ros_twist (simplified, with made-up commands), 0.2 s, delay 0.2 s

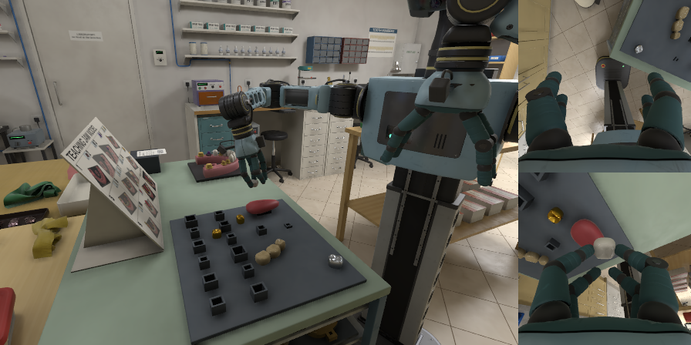R 367 -327 106, -16 25 -95, -83 -55 0, 25, tips 19 -21 131, 19 21 131, -19 13 129, -19 -13 129. L 398 105 280, 0 0 -100, 0 -100 0, 112, tips 19 66 131, 19 -66 131, -19 -66 131, -19 66 131. Base. Camera 868 197 418, -64 -67 -37, -72 69 0

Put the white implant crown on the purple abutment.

right_twist: {linear: {x: -0.045, y: -0.226, z: 0.003}, angular: {x: 0.00, y: 0.04, z: -1.69}}
right_gripper: {position: 0.010}
right_thumb: {thumb_x: 0.000, thumb_y: 0.000, thumb_z: 0.000}
right_index: {index_x: 0.000, index_y: 0.000, index_z: 0.000}
right_middle: {middle_x: 0.000, middle_y: 0.000, middle_z: 0.000}
right_ring: {ring_x: 0.000, ring_y: 0.000, ring_z: 0.000}
left_twist: {linear: {x: 0.000, y: 0.000, z: 0.000}, angular: {x: 0.00, y: 0.00, z: 0.00}}
left_gripper: {position: 0.112}
left_thumb: {thumb_x: 0.000, thumb_y: 0.000, thumb_z: 0.000}
left_index: {index_x: 0.000, index_y: 0.000, index_z: 0.000}
left_middle: {middle_x: 0.000, middle_y: 0.000, middle_z: 0.000}
left_ring: {ring_x: 0.000, ring_y: 0.000, ring_z: 0.000}
cmd_vel: {linear: {x: 0.000, y: 0.000}, angular: {z: 0.00}}
